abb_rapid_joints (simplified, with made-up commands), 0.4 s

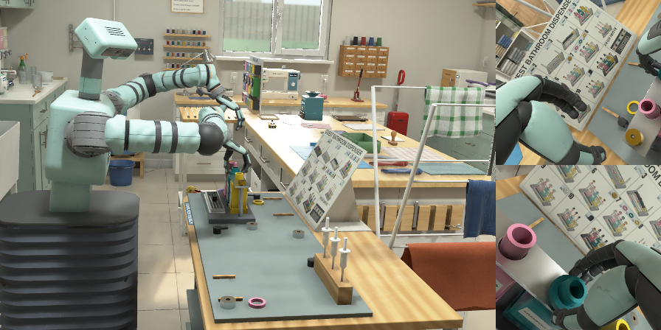R joints 94 16 -70 85 86 -108 123, 502 112 150, -4 3 -100, 100 -1 -4, 38, tips 13 12 105, 21 64 105, 5 61 105. L joints 77 85 -49 114 110 -81 55, 498 258 274, 0 -1 -100, -94 35 0, 44, tips 12 -11 104, 20 -67 105, 6 -68 105. Torso joints 248. Base. Camera 198 -1735 631, 18 95 -24, 98 -17 5
T_ROB_R: MoveAbsJ [93.6,15.5,-70.4,84.8,85.8,-108.2,122.6], v10, fine, tool0;
T_ROB_R: g_MoveTo 37.5;
T_ROB_R: Set_thumb [12.6,12.4,104.5];
T_ROB_R: Set_index [20.7,63.9,105.2];
T_ROB_R: Set_middle [5.4,61.2,104.7];
T_ROB_L: MoveAbsJ [77.4,85.5,-49.1,114.3,109.8,-81.3,54.7], v10, fine, tool0;
T_ROB_L: g_MoveTo 44.5;
T_ROB_L: Set_thumb [12.3,-10.6,104.0];
T_ROB_L: Set_index [20.4,-67.2,105.3];
T_ROB_L: Set_middle [5.8,-68.1,105.1];
Set_torso [248.5];
Set_base [0.0,0.0,0.0];

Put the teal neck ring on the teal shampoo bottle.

T_ROB_R: MoveAbsJ [93.6,15.5,-70.4,84.8,85.8,-108.1,122.5], v10, fine, tool0;
T_ROB_R: g_MoveTo 54.3;
T_ROB_R: Set_thumb [12.6,6.4,104.5];
T_ROB_R: Set_index [19.7,71.4,105.3];
T_ROB_R: Set_middle [5.4,77.1,104.5];
T_ROB_L: g_MoveTo 44.4;
T_ROB_L: Set_thumb [12.4,-10.7,104.0];
T_ROB_L: Set_index [20.4,-67.4,105.3];
T_ROB_L: Set_middle [5.8,-67.9,105.1];
